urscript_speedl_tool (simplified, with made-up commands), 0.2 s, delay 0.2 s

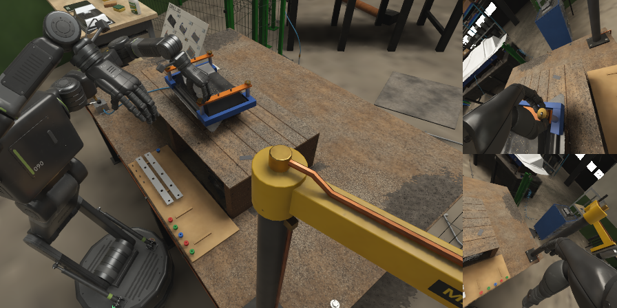R -271 452 595, -1 100 0, 94 0 -33, 96, tips 15 -12 123, 21 106 124, 4 106 125, -13 107 122, -28 104 102. L -164 696 970, 0 100 0, -91 0 41, 18, tips 15 -31 124, 24 -65 125, 6 -64 124, -11 -43 56, -22 -42 51. Base. Camera 1090, -4 73 69, 100 5 0

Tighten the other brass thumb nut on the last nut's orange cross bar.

right: speedl(in_tool([0.000, 0.000, 0.000, 0.00, 0.00, 0.00]), a=5)
right: rq_move(0)
right: set_thumb([0.000, 0.000, 0.000])
right: set_index([0.000, 0.000, 0.000])
right: set_middle([0.000, 0.000, 0.000])
right: set_ring([0.000, 0.000, 0.000])
right: set_little([0.000, 0.000, 0.000])
left: speedl(in_tool([0.003, 0.001, 0.000, 0.00, 0.00, 0.68]), a=5)
left: rq_move(246)
left: set_thumb([0.000, 0.000, 0.000])
left: set_index([0.000, 0.000, 0.000])
left: set_middle([0.000, 0.000, 0.000])
left: set_ring([0.000, 0.000, 0.000])
left: set_little([0.000, 0.000, 0.000])
set_base([0.000, 0.000, 0.00])
